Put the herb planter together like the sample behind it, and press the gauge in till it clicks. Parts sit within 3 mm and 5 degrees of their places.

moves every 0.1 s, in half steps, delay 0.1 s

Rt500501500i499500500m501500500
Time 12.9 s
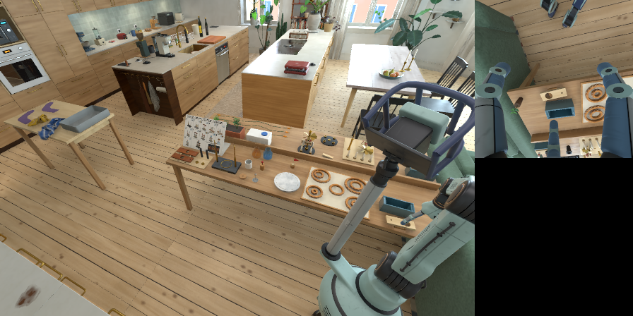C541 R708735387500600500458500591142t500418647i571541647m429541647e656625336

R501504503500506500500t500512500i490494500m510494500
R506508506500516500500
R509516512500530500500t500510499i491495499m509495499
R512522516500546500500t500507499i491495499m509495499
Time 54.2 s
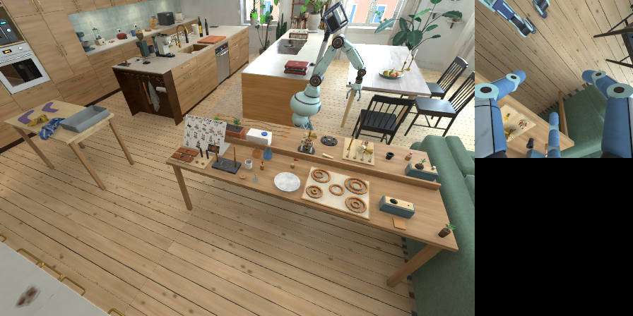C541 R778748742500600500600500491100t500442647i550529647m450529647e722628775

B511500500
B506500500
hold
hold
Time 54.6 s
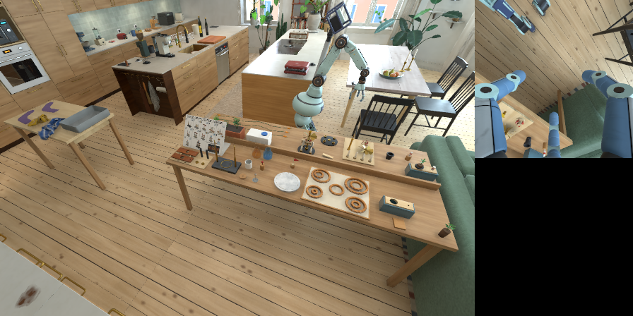C541 R783748740500600500600500491100t500442647i550529647m450529647e727628772

hold
B503500498
B508501493
B514502486
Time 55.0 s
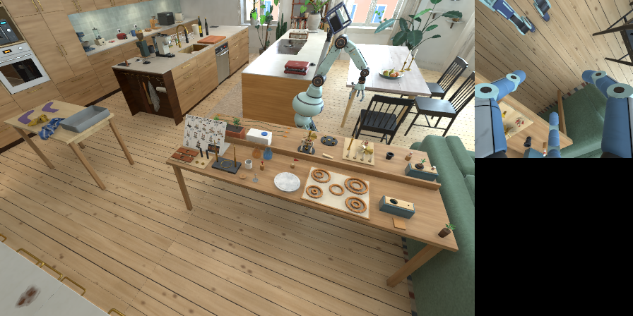C541 R783748740500600500600500491100t500442647i550529647m450529647e727628772

B521503479
B528504473
B534505468
B540505462
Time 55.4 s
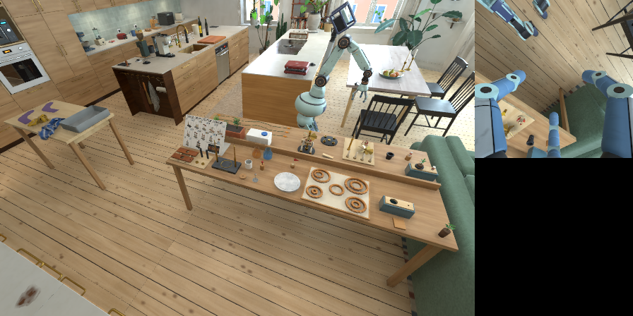C541 R790748731500600500599500484100t500442647i550529647m450529647e738628767

B545506457
B550506451
B554506447
B559506442
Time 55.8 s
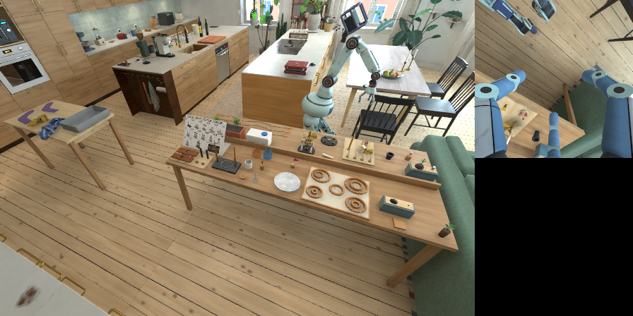C541 R800748716500600500596500473100t500442647i550529647m450529647e751628759

B563507439
B565507437
B569507433
B570507432
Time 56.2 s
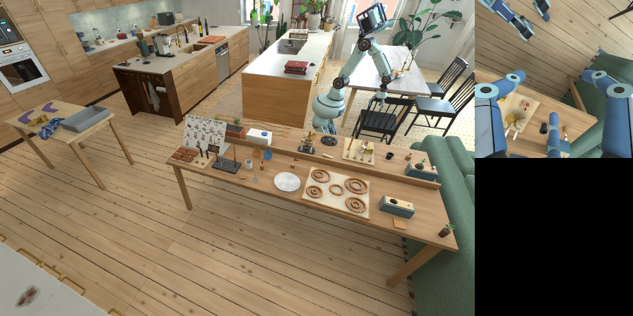C541 R811748691500600500590500456100t500442647i550529647m450529647e771628741

B571507432
B572507430
B572507430
B570507431
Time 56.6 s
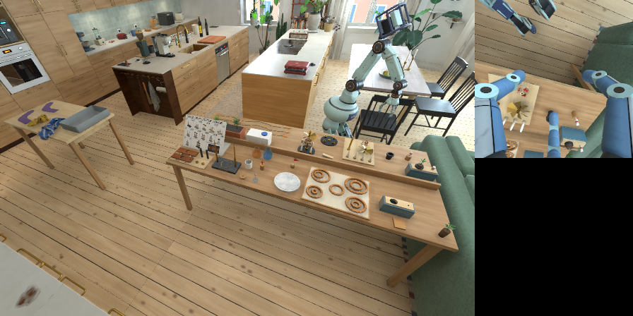C541 R819748655500600500577500436100t500442647i550529647m450529647e793628710

B570507432
B567507435
B565507437
B562507439
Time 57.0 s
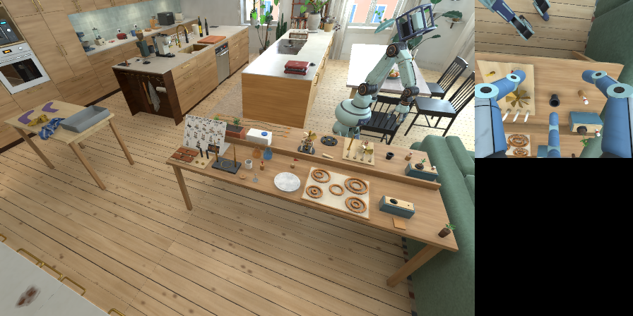C541 R819748627500600500564500423100t500442647i550529647m450529647e802628690

B558506443
B555506447
B550506452
B543506458
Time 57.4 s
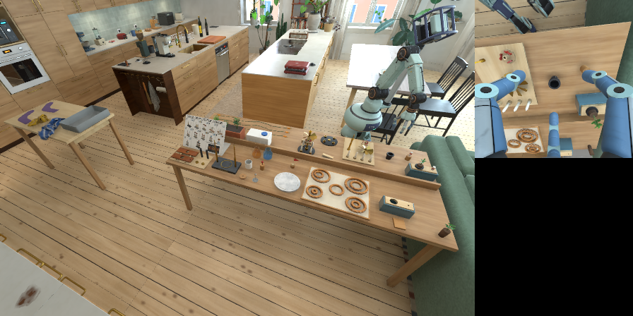C541 R814748600500600500549500413100t500442647i550529647m450529647e809628665

B539505462
B532504468
B526503474
B519503481
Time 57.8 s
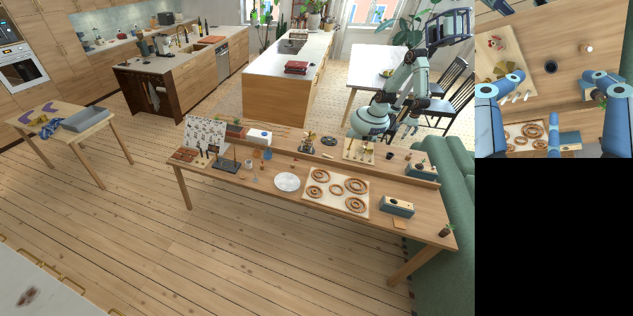C541 R808748583500600500539500408100t500442647i550529647m450529647e810628648

B513502488
B507501494
hold
hold
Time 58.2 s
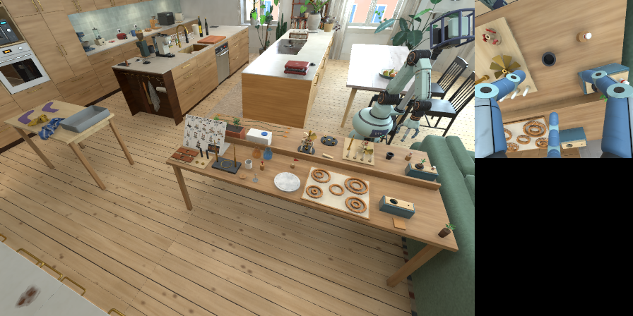C541 R805748577500600500535501406100t500442647i550529647m450529647e811628642

hold
hold
hold
hold
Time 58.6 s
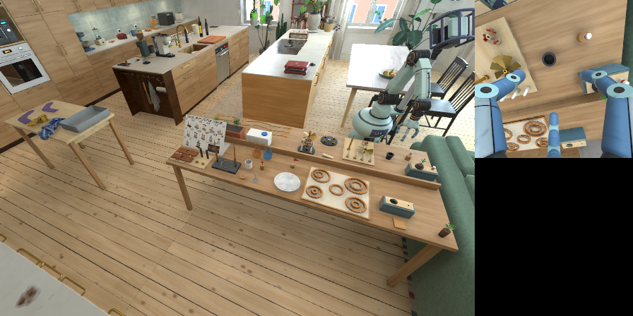C541 R805748577500600500535500406100t500442647i550529647m450529647e811628642

hold
R500516504500498500500t500508500i494497500m506497500
R499536506500494500500t500513500i490494500m510494500
R498558508500492500500i490494500m510494500
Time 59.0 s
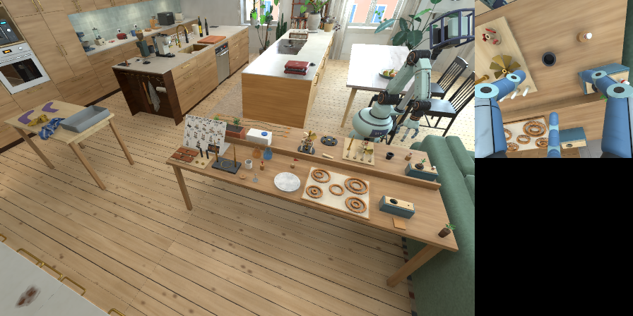C541 R805749578500600500535500406097t500444647i549528647m451528647e810628641

R497578512500490500500i490494500m510494500
R495594516500486500500t500504500i496498500m504498500
R494602518498484499500t500504500i496498500m504498500
R497596517498486499500t500502500
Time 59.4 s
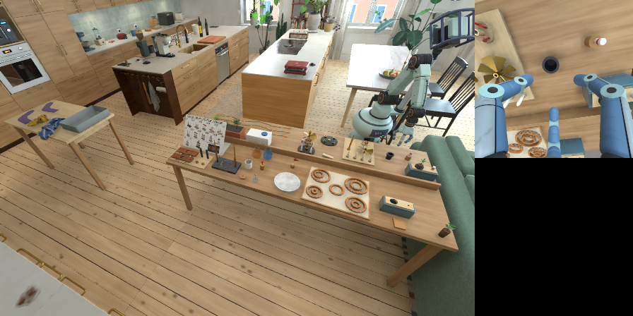C541 R804768580500600500544500410072t500456647i538522647m462522647e809635626

R498584515500490500500t500505499i492495499m508496499
R498560508500494500500t500503499i497498499m503498499
R498540503t500501500i501500500m499500500
R499520502i503502500
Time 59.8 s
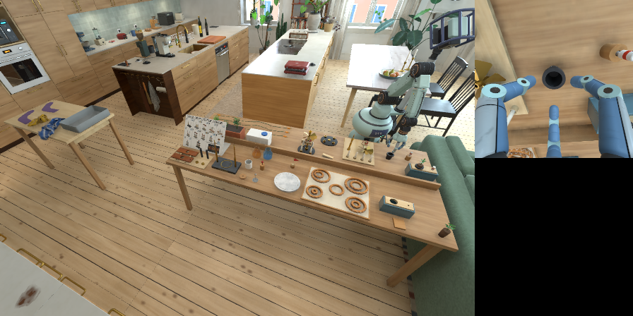C541 R804784583500600500550500413061t500460646i533519646m467519646e808641616

hold
hold
hold
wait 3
R501512498
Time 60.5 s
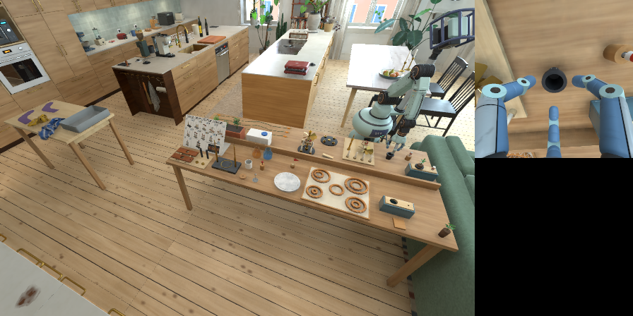C541 R804786583501600500550500413066t500459647i536521646m464520647e807642614

R500526496
R500534496
R499538497t500505500i496498500m504498500
R500532500
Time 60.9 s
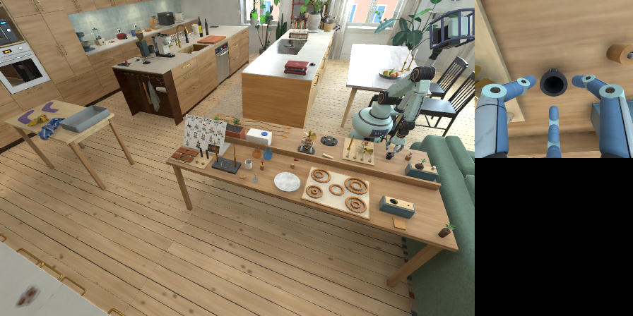C541 R804791582501600500550500413066t500459647i536521646m464520647e807646610

R500522500t500505500i496498500m504498500
R500510500t500505500i496498500m504498500
Rt500505500i496497500m504498500
Rt500505500i496497500m504498500
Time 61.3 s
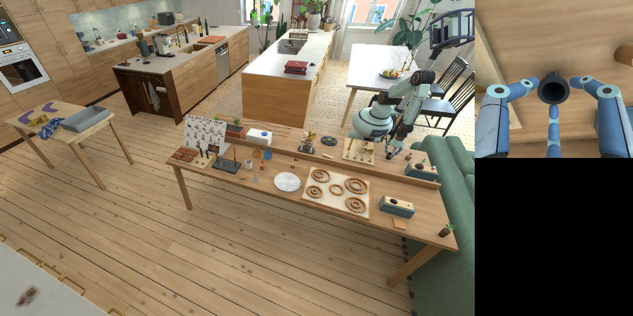C541 R804796582501600500550500413054t500466647i531518646m469518647e806650606

Rt500505500i496498500m504497500
Rt500503499i497498499m503498499
Rt500505498i493496498m508495498
Rt500509497i489493496m512493496
hold
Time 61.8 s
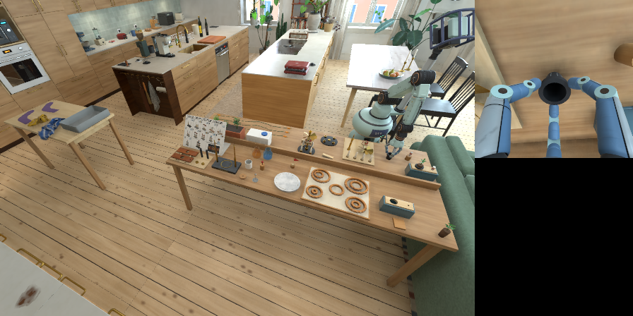C541 R804796582501600500550500413050t500468647i529517647m471517647e806650606

R500498500
R500484500
R500468500
R496454495
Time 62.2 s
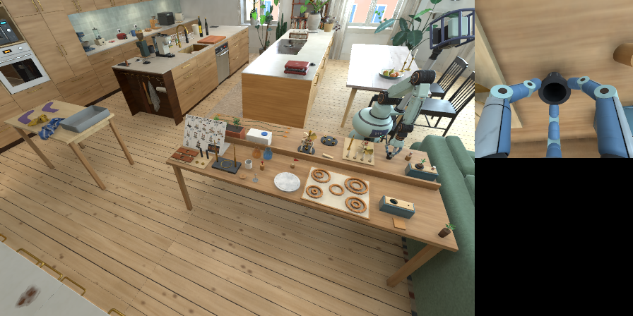C541 R804793582501600500550500413049t500469647i529516646m472517647e807647609

R489446487
R476454465
R463466444
R453472429
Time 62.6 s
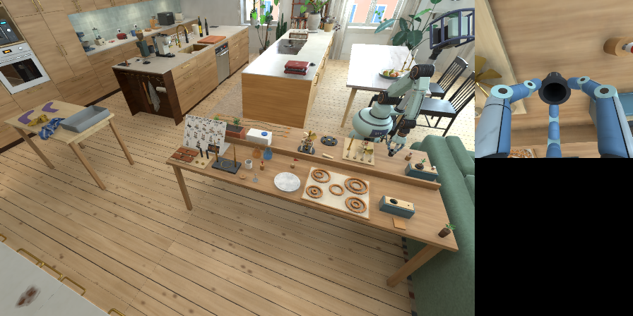C541 R801784579501600500550500413048t500469646i529516646m472516647e806643614

R447474421i489495496
R444474417499498502500
R443474416
R444472414
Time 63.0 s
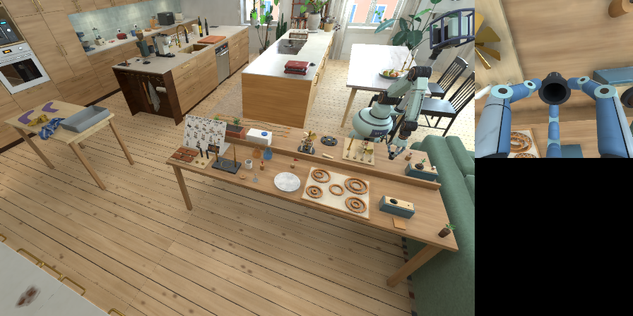C541 R789777559500600500551500414048t500469646i528516646m471516647e800647610

R445474415
R444474417
R443474419
R443476416
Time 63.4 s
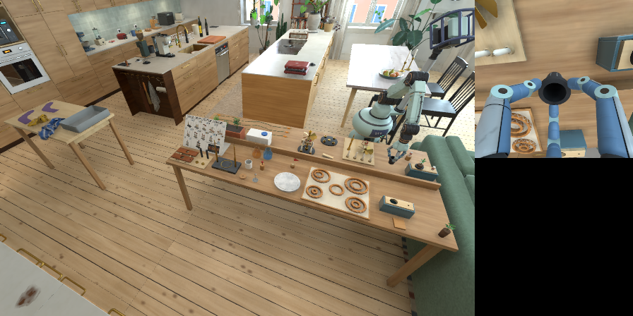C541 R776771540500600500551500414048t500469646i528516646m471516647e795654603

R444484414
R446502418
R449524424
R458552436
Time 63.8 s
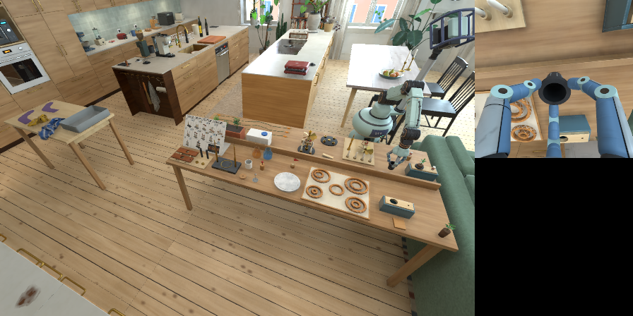C541 R764770522500600501551500414048t500469646i528516646m471516647e788670594

R470574452
R481580473
R489578487
R497560494i489496497
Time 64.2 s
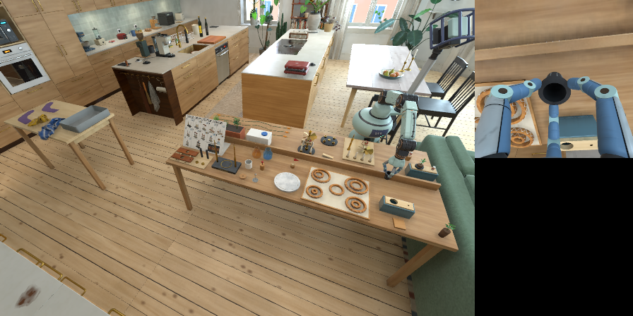C541 R759783514500600501551501414048t500469646i528516646m471516647e785684588

R501540498
R502526501
R502520501
R500518500
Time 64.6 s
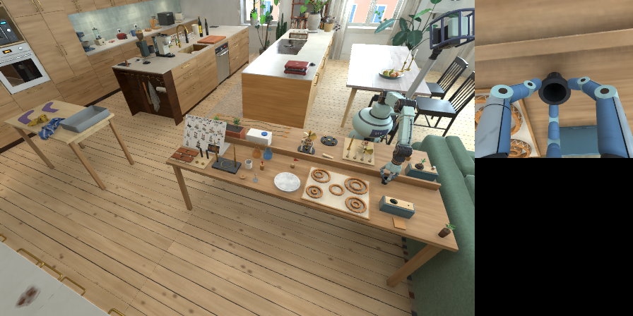C541 R758793513500600500551500414048t500469646i528517646m471516647e784691586

R500516500
R500510500
hold
Ri490495497m512495496
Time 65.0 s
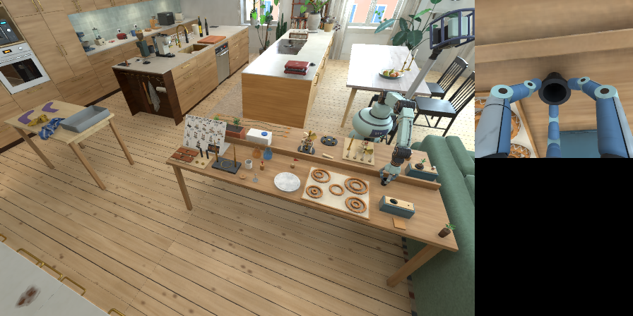C541 R758796513500600500551500414048t500469646i528517646m471516647e784692585

hold
Rt500506498i492496498m509496497
R500500500t500502499i497499499m503498499
Rt500499500i501501500m499500500
Rt500497500i503502500m497501500
R500500500t500495500i504502500m496502500
Rt500490500i507504500m493504500
Rt500493500i504502500m496503500
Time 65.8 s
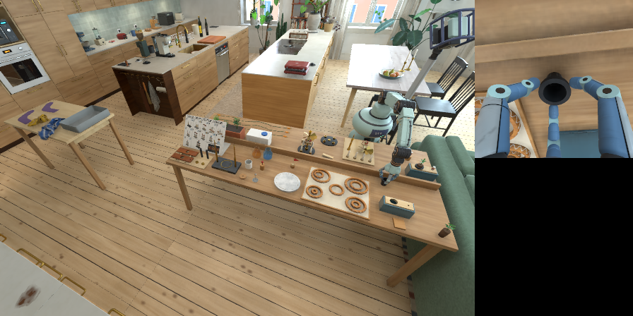C541 R758796513500600500551500414060t500463646i533520646m467519647e784692585

hold
hold
R500482500
R500464500t500506500i496497500m505497500
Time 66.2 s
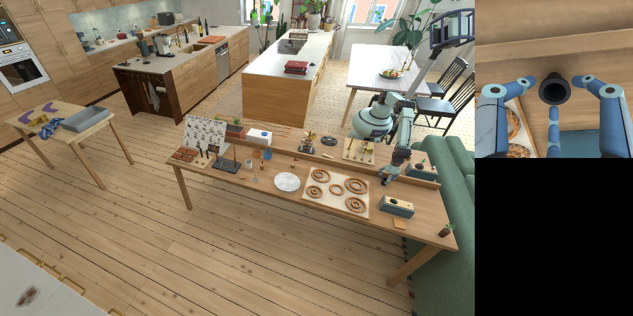C541 R758796513500600500551500414065t500459646i535521646m465520647e784692585

R501448503t500512500i490494500m510494500
R508442507t500512500m510494500
R524454519t500512500i490494500m510494500
R542472531t500505500i491495500m506497500
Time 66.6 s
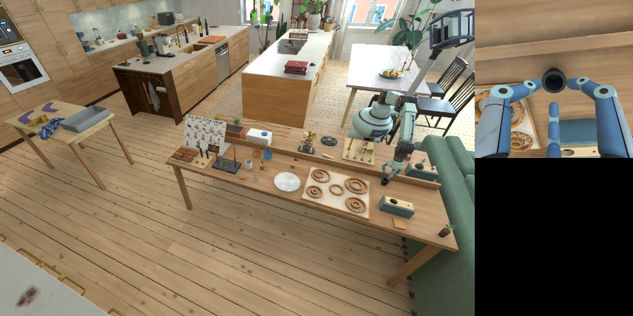C541 R760785514500600500551500414044t500471646i527515646m474515647e785685587

R562488548t500505500i496498500m505498500
R577496559t500503500i496498500m504498500
R583498564t500503499i498498499m504498499
R585498565t500501500i498499500m502499500
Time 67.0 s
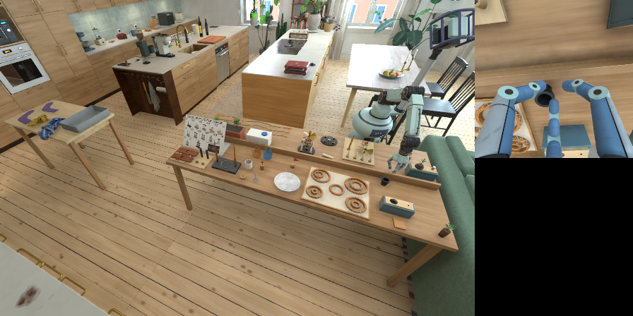C541 R774782525500600499551500414030t500477646i520512646m480512647e792670593

R586498566t500503499i497498499m504497498
R586500566t500499500i501501500m499500500
R586500566t500502499i497498499m504498499
R586498566t500499501i501501501m499501501
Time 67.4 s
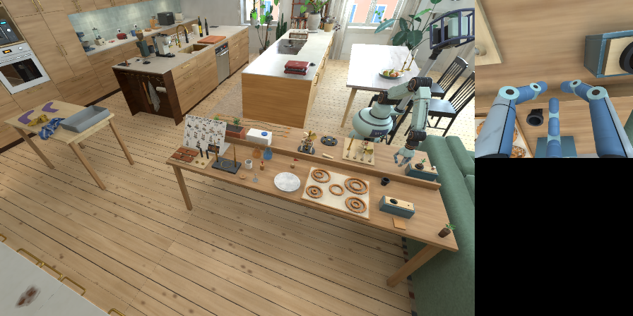C541 R795782542499600499551500414026t500479646i518511646m482510646e804655601

R586498566m499501501
R584498567i501501501
R584498567
R586498566
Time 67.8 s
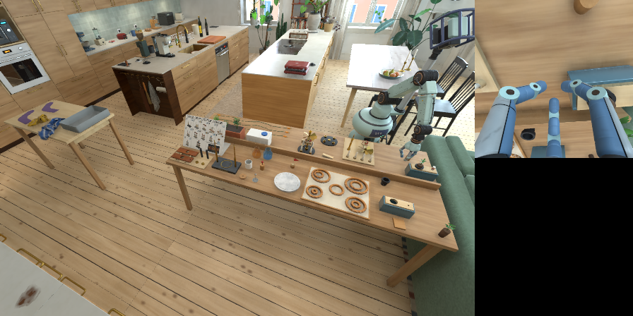C541 R811781555499600499551500414027t500478647i519511646m482511647e811649606

R588500567
R583500564
R577498559
R568498551
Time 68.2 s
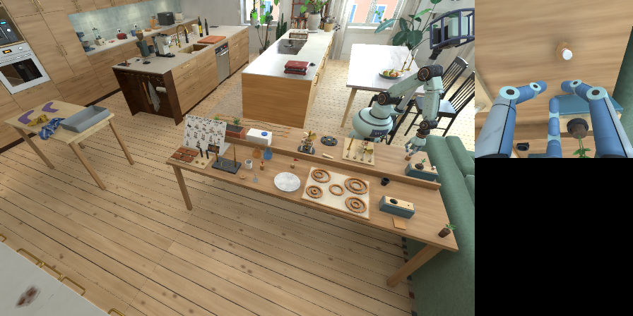C541 R830781570499600499551500414028t500478647i519511647m482511647e820644612

R550500538
R532500525
R516500512
R505500503501500498500
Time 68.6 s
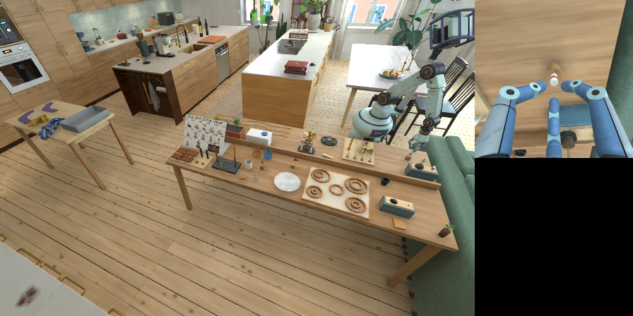C541 R839781578499600500551500414028t500478647i519511647m482511647e825642616

R500500500
hold
hold
hold
hold
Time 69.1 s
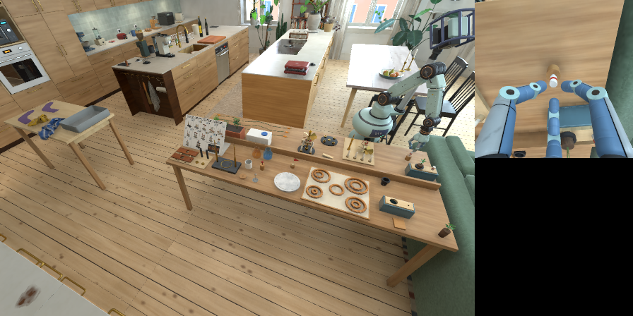C541 R840781578500600500551500414028t500478647i519511647m482511647e825642616

R498512499
R498524499
R498530499
R500532500t500505500i496497500m504497500
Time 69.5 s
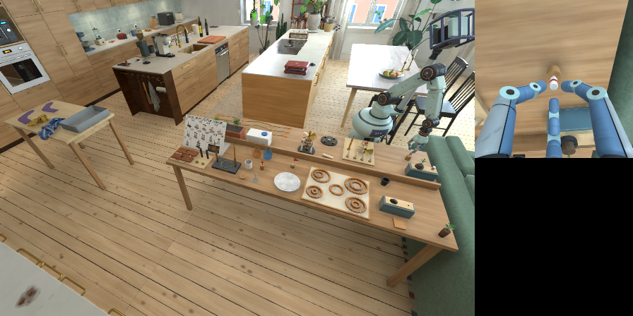C541 R839785577500600500551500414028t500478647i519511647m482511647e826645613

R499528502
R500518500t500505500i496497500m504497500
R500508500t500505500i496497500m505497500
R500502500t500505500i496498500m505498500
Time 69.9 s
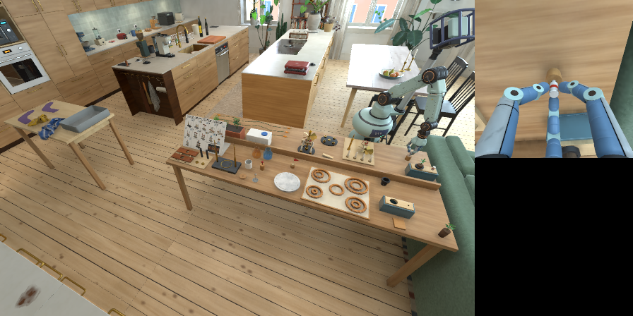C541 R839790578500600500551500414018t500483647i515508647m485508647e827647610

Rt500505500i495498500m505497500
Rt500501499i498500499m502499499
Rt500504498i494497497m506496497
Rt500507496i491494494m510494494
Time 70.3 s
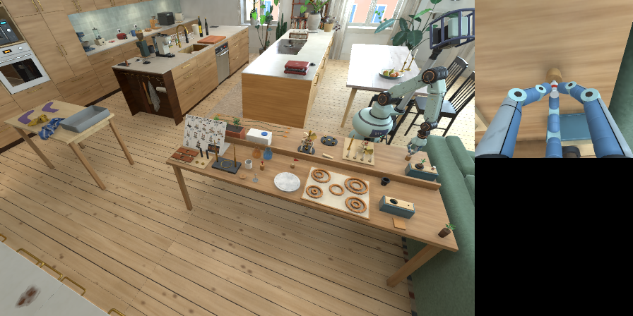C541 R839790578500600500551500414013t500486647i513507647m488507647e827647610

Rt500509496i489493494m512493493
hold
R500498500
R500484500t500508496
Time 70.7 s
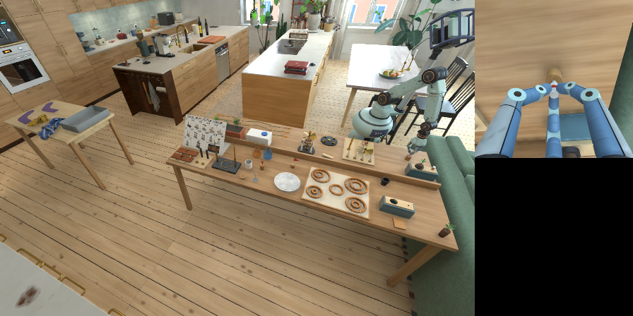C541 R839789578500600500551500414010t500487646i512506646m488506647e827647610

R500468500i490495495
R500450500
R499436502
R497426501500498500500
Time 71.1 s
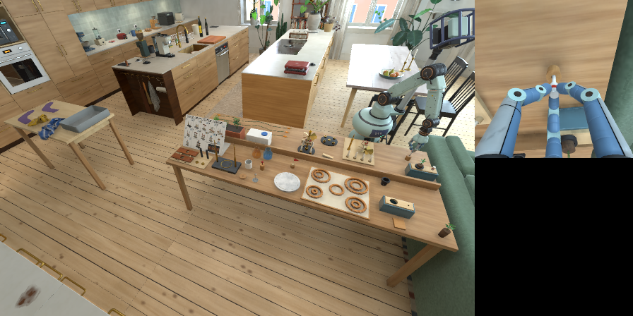C541 R839779578500600500551500414010t500487646i512506646m488507647e825641618

R493424500500492500500
R478432499500478500500
R463442497502464501500
R446442497502448501500
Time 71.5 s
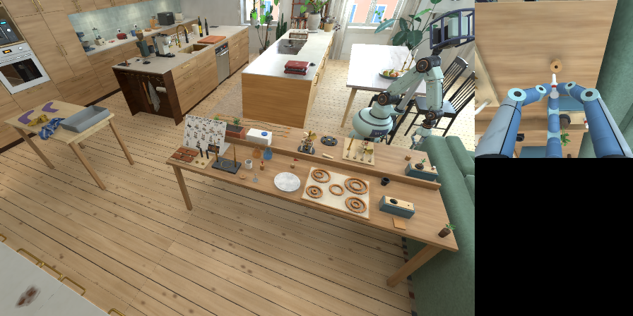C541 R835764577500600500564500423010t500487646i512506646m488507647e820633629

R435434497500434500500
R427428499500426500500
R425428498501424503500
R429432498501428503500
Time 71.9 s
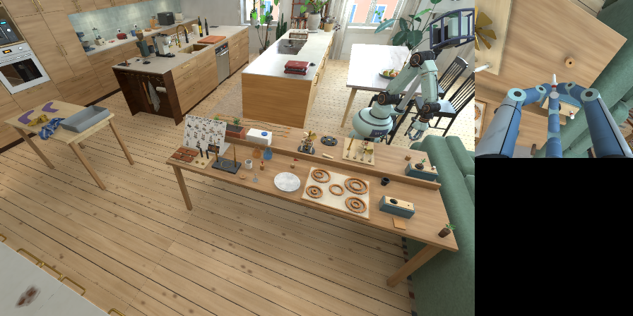C541 R819749577501600500594499466010t500487646i512506646m488507647e813628641

R435436497499434502500
R444446497499444502500
R454456496501454503500
R469472498501468503500
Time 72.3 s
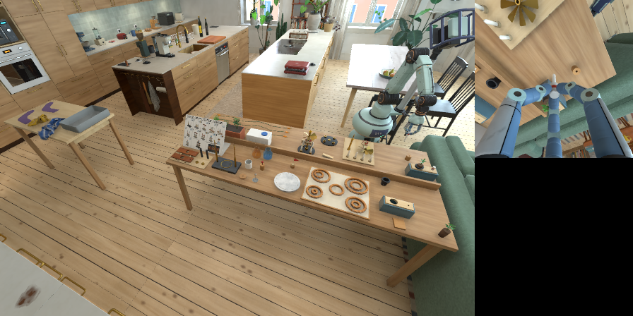C541 R807737576501600500600499508010t500487646i512506646m488507647e811626648

R480480498500478500500
R490490501500488500500
hold
hold
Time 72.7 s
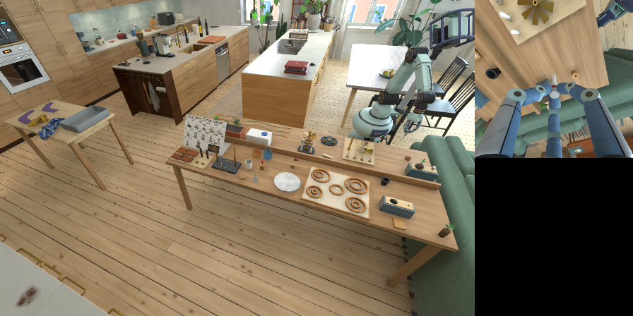C541 R804734576501600500598500518010t500487646i512506646m488507647e811625649

hold
B499499500
B498498498
B496496495
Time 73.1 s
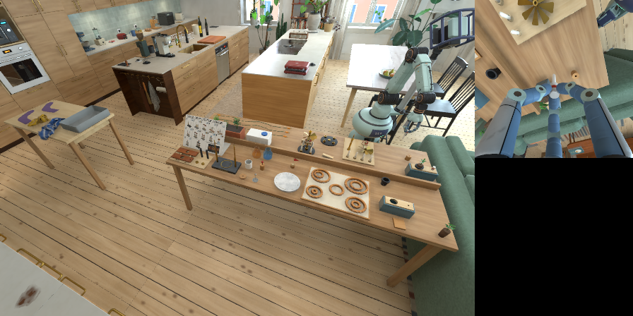C541 R804734576500600500598500518010t500487646i512506646m488507647e811625650

B493493493
B491490491
B489488488
B487486486
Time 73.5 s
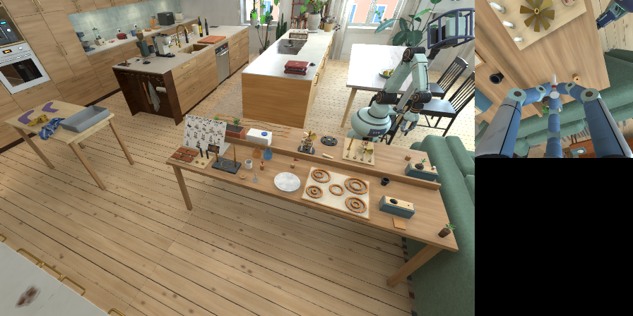C541 R799734580500600500599500516010t500487646i512506646m488507647e808625652

R500500500 B485484484
B482481481
B480479479
B478477478
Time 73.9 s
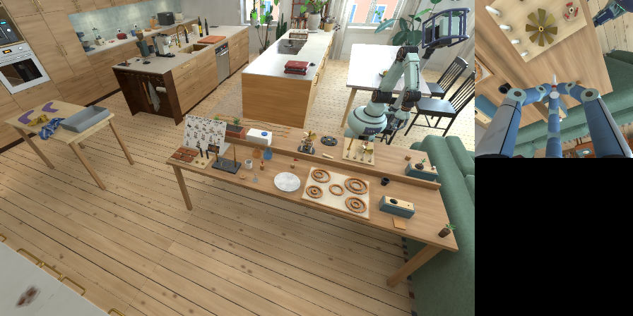C541 R785735589500600500600500510010t500487646i512506646m488507647e798625661

B477476476
B475474473
B473472471
B472470471
